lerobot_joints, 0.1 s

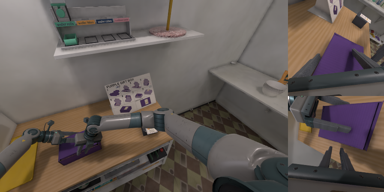R joints 55 1 -85 82 62 -59 66, 509 247 114, -2 52 -85, 20 -83 -51, 30. L joints 37 43 -50 64 -71 63 127, 643 280 71, 13 -75 -65, -74 -51 44, 124. Torso joints 909. Base. Camera 137 -20 820, 70 -22 -67, -30 -96 0
{"right_j1.pos": 54.9, "right_j2.pos": 1.2, "right_j3.pos": -84.5, "right_j4.pos": 82.4, "right_j5.pos": 62.3, "right_j6.pos": -58.7, "right_j7.pos": 65.6, "right_grip.pos": 23, "left_j1.pos": 37.4, "left_j2.pos": 42.6, "left_j3.pos": -49.9, "left_j4.pos": 63.9, "left_j5.pos": -70.7, "left_j6.pos": 63.0, "left_j7.pos": 127.1, "left_grip.pos": 97, "t1.pos": 909.0, "forward.pos": 0.0, "left.pos": 0.0, "turn_left.pos": 0.0}

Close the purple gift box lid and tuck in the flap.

{"right_j1.pos": 58.5, "right_j2.pos": 11.1, "right_j3.pos": -88.1, "right_j4.pos": 98.5, "right_j5.pos": 56.5, "right_j6.pos": -63.4, "right_j7.pos": 68.0, "right_grip.pos": 23, "left_j1.pos": 32.2, "left_j2.pos": 45.3, "left_j3.pos": -47.6, "left_j4.pos": 71.6, "left_j5.pos": -72.4, "left_j6.pos": 54.2, "left_j7.pos": 122.5, "left_grip.pos": 97, "t1.pos": 907.8, "forward.pos": 0.0, "left.pos": 0.0, "turn_left.pos": 0.0}
